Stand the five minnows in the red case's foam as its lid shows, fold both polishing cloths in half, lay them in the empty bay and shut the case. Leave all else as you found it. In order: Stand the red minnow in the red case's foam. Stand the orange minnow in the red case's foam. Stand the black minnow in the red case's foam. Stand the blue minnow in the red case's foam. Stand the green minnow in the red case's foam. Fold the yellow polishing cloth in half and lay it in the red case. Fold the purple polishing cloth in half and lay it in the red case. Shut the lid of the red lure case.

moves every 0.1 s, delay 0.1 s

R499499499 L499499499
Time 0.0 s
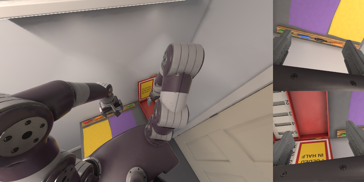C553 R534657337500600500412500453094e530538303 L463637310500600501411500454094e449535258

B502505498
B508517491
B515531484
B519540479
L491501499 B520542478
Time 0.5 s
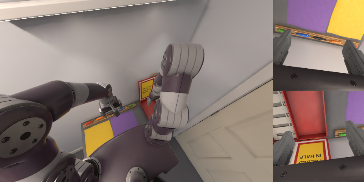C553 R532657337499600500412499453094e527538302 L461637309500600501411500454094e447535258

B517537481
B511523489
hold
hold
hold
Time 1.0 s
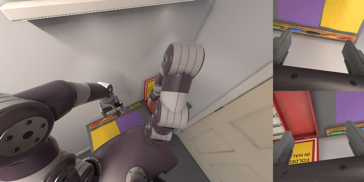C553 R535657337500600499412500453094e532538303 L464637309500600501411500454094e451535258

hold
hold
hold
hold
hold
